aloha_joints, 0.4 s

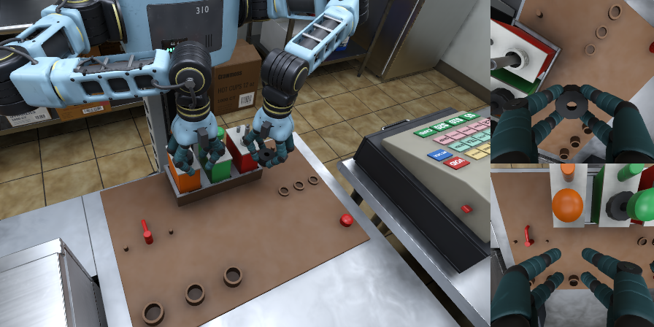R joints 94 37 -82 104 94 -98 -22, 454 -111 209, 3 1 -100, 1 100 1, 25, tips 18 -22 131, 19 20 130, -19 20 131, -19 -20 131. L joints 110 23 -106 92 -72 81 96, 479 53 186, 1 -1 -100, 86 52 1, 20, tips 19 17 130, 19 -19 130, -19 -18 130, -19 17 130. Torso joints 691. Base. Camera 862 -257 703, -55 36 -75, 46 88 9
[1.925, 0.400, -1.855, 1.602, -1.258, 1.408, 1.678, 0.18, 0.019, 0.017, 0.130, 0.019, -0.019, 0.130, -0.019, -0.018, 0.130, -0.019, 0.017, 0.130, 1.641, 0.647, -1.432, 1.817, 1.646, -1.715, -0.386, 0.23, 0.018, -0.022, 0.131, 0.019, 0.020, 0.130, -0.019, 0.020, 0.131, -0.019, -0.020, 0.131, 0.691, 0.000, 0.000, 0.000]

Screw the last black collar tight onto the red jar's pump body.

[2.015, 0.440, -1.744, 1.813, -1.172, 1.488, 1.602, 0.05, 0.018, -0.001, 0.122, 0.020, 0.010, 0.116, -0.018, 0.011, 0.115, -0.018, -0.010, 0.116, 1.540, 0.927, -1.496, 1.901, 1.520, -1.595, -0.593, 0.26, 0.018, -0.023, 0.132, 0.019, 0.023, 0.131, -0.019, 0.022, 0.131, -0.019, -0.023, 0.131, 0.691, 0.000, 0.000, 0.000]
